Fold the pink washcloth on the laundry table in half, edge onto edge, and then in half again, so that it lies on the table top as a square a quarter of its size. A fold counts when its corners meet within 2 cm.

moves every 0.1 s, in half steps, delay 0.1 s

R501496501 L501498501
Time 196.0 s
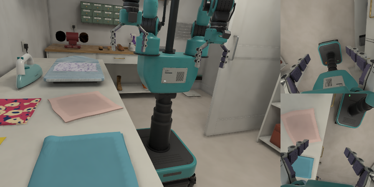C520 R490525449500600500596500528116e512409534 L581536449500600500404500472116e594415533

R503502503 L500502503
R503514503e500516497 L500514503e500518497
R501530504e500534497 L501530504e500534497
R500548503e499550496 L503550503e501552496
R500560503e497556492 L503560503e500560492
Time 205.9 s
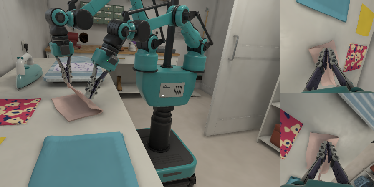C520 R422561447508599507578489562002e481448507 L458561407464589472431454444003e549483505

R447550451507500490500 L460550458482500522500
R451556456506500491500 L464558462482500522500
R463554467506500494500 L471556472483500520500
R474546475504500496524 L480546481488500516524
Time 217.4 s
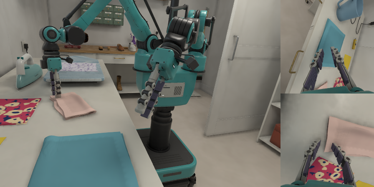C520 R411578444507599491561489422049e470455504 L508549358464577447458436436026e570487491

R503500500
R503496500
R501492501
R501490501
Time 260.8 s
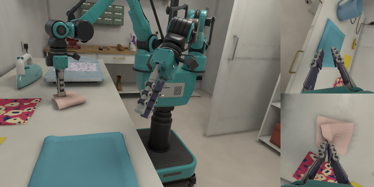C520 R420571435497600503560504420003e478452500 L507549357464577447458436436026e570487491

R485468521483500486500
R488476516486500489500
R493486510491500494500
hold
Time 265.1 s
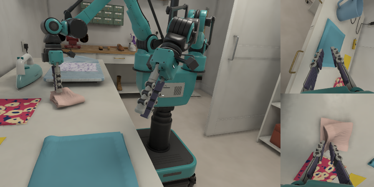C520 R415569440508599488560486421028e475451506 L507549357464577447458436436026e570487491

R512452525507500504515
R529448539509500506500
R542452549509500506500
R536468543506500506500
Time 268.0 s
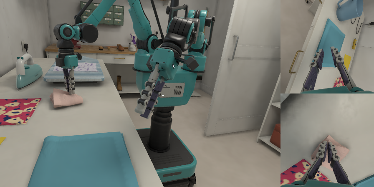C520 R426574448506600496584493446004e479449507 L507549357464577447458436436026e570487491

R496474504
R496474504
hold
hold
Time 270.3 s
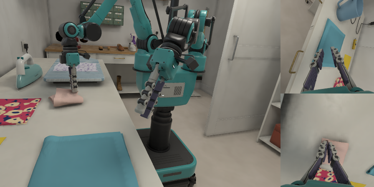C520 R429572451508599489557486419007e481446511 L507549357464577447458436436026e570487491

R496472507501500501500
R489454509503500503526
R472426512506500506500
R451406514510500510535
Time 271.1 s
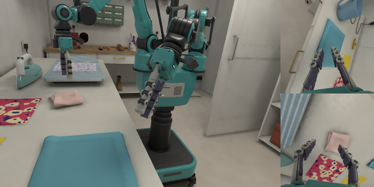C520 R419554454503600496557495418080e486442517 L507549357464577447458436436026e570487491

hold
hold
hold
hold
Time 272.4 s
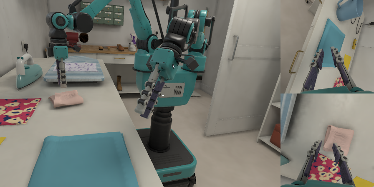C520 R418565445500600500555500417040e480448508 L507549357464577447458436436026e570487491

hold
hold
R500496503
R496504501503506503492
R484522499506514506500
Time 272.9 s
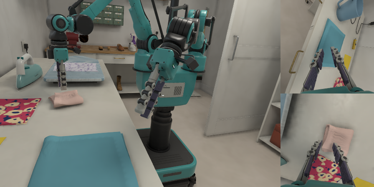C520 R418566444500600500555500417040e480448507 L507549357464577447458436436026e570487491

R480534495507516507490
R480536495506512506500
R489528497503506503491
R496514499501502501500
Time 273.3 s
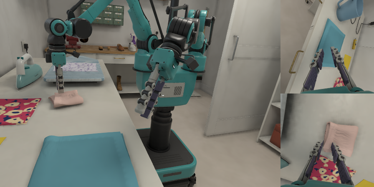C520 R415571443498600504549504413030e477451503 L507549357464577447458436436026e570487491

R501504499501500501492
hold
R504498499500500500494
R504498499500500500493
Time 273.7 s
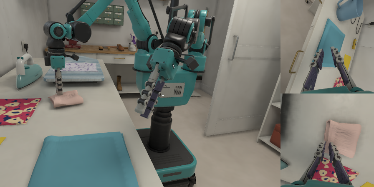C520 R415573443497600505548506413013e476453502 L507549357464577447458436436026e570487491

R504498499
R504496499500500500495
R504496499
R504494499
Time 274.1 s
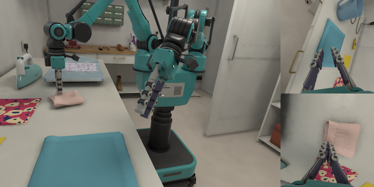C520 R415573442497600505548506413000e476453502 L507549357464577447458436436026e570487491

R503490497497500500500
R501480496496500499500
R501476496
hold
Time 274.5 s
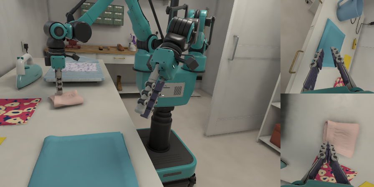C520 R416572441497600504548505413000e477452502 L507549357464577447458436436026e570487491

hold
hold
hold
R495494514486500492528
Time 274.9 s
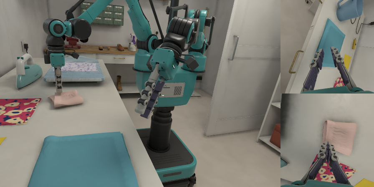C520 R416570441498600503548504413000e477452502 L507549357464577447458436436026e570487491

R492492526473500485500
R488496533461500479500
R488502530459500477500
R492508517469500484500
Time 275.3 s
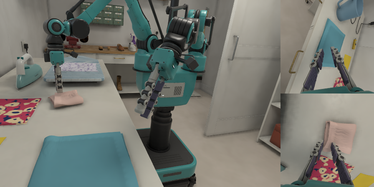C520 R414570444505599489548488413028e476450507 L507549358464577447458436436026e570487491

R499510504
R511508486
R521504476
R521500478
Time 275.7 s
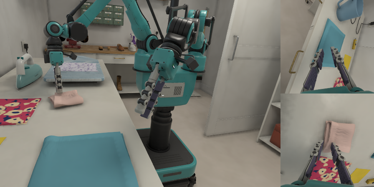C520 R414572444511597479547476415028e472451509 L507549357464577447458436436026e570487491

hold
hold
hold
hold
hold
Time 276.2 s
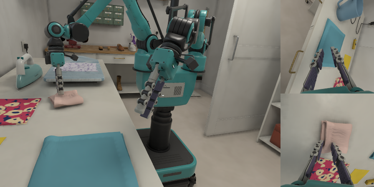C520 R416573442511597479547476415028e473451508 L507549357464577447458436436026e570487491

R501496499507500504490
R503498497516500510472
R504498496520500511500
R504498499520500511500
R503498503516500510500
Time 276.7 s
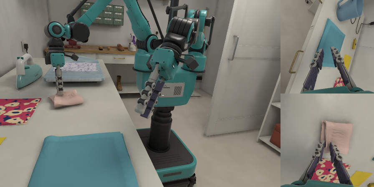C520 R416573441508599485548483414008e474451506 L507549357464577447458436436026e570487491

R501496504513500507500
R501496504509500506500
R503492503
R501484501
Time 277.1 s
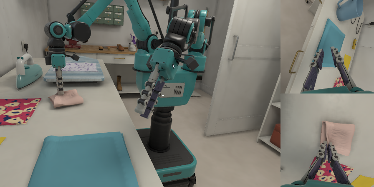C520 R417573441504600493548492413002e475452504 L507549357464577447458436436026e570487491

R501476499
R501476499
R500484500
hold
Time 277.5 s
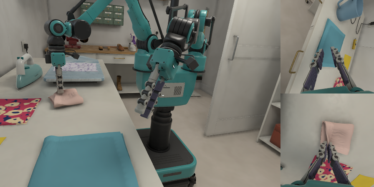C520 R417571441503600494548493413002e476451505 L507549357464577447458436436026e570487491

hold
hold
hold
R504492490501498501500
R505488477504496501500
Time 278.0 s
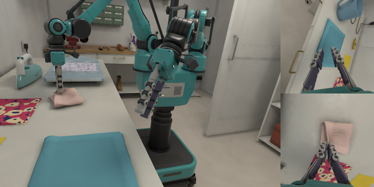C520 R417570441503600494548493413002e477450505 L507549357464577447458436436026e570487491

R505492472504494501500
R504500473501494501500
R494510486496494499500
R486514497489494495500
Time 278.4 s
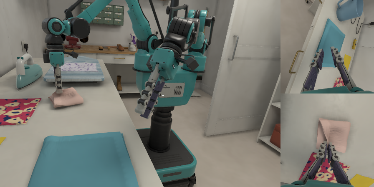C520 R417570437502600496551495414002e477452503 L507549357464577447458436436026e570487491

R480514506484496490500
R479512510480498489500
R485508507486498492500
hold
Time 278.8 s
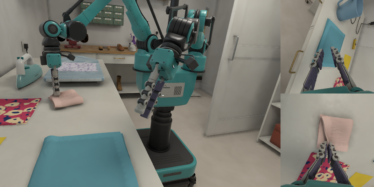C520 R414573437507599488552486416002e473453503 L507549357464577447458436436026e570487491

hold
hold
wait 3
R500492503500500500527
R499490504500500500531
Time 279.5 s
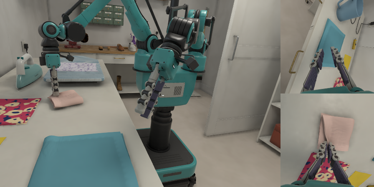C520 R413573437509599486552483416002e472454504 L507549357464577447458436436026e570487491

R499488507
R497486509503500503536
R496472510504500504500
R496452510509500506520
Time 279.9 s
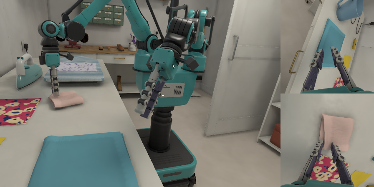C520 R413572438509599486552484416039e472454504 L507549357464577447458436436026e570487491

R503420497514500508500
R511392480520500514529
R522378457521500515500
R529384444521500515500
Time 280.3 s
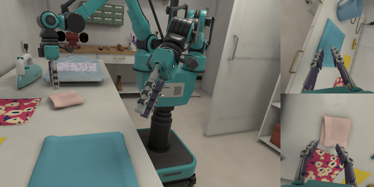C520 R413562437505600493553491415070e477450506 L507549357464577447458436436026e570487491

R523416456
R515452473509500506500
hold
R503492500
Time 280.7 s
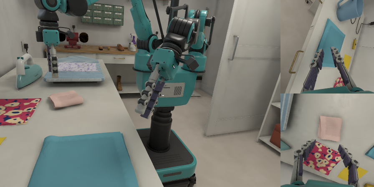C520 R416548430498600503553503415080e482448505 L507549357464577447458436436026e570487491

hold
hold
R496518513493500496480
R489544526484500490460
R480574541476500485460
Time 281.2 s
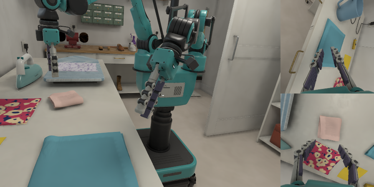C520 R416548430498600502553503415080e482448504 L508549357464577447458436436026e570487491

R474590553469500481460
R475592554469500481461
R478582548471500484500
R488554533480500489500
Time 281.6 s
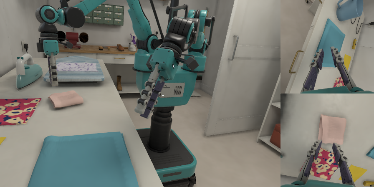C520 R413561437507599488552486416039e476450507 L507549357464577447458436436026e570487491

hold
hold
hold
hold
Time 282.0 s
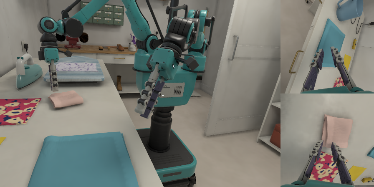C520 R411568440512597479551476418030e472452508 L507549357464577447458436436026e570487491

hold
R500496503
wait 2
R504510499501498499500
R508522494
R511524488
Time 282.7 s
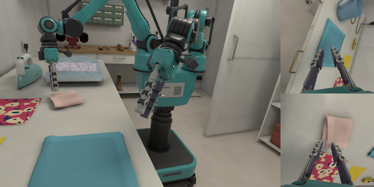C520 R411569441512597479552476418030e471452508 L507549357464577447458436436026e570487491

R513518487500500500496
R514506486503500503500
R515500484507500504488
R514498486510500507500
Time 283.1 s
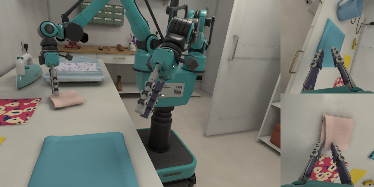C520 R413573438513597480552476418026e470454506 L507549357464577447458436436026e570487491

R510498487513500507482
R507498493514500508500
R504498499516500510500
R503498503514500511500
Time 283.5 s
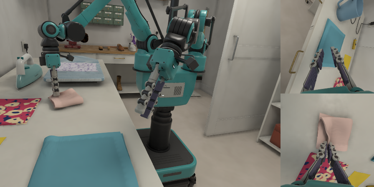C520 R414573436509599487553484417002e472454503 L507549357464577447458436436026e570487491

R503498503511500508500
R503496503509500506500
hold
R500494503
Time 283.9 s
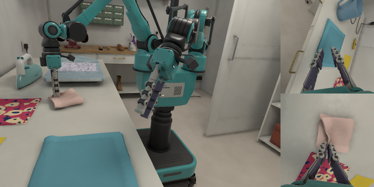C520 R415573436505600493553492416002e473454501 L507549357464577447458436436026e570487491

R500492503
R500486503
R500482503
hold
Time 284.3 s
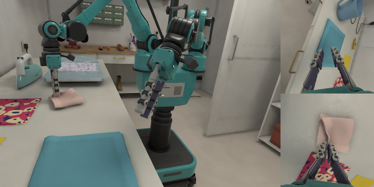C520 R414573436504600495553493416002e474454501 L507549357464577447458436436026e570487491

R501488501
hold
hold
hold
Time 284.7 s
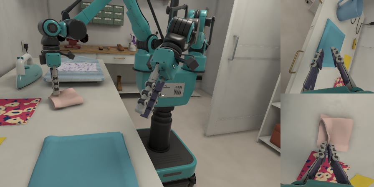C520 R414571436504600495553493416002e474454502 L507549357464577447458436436026e570487491

R499496507494500497500
R495498511490500496500
R492500514487500493500
R492504514487500493500
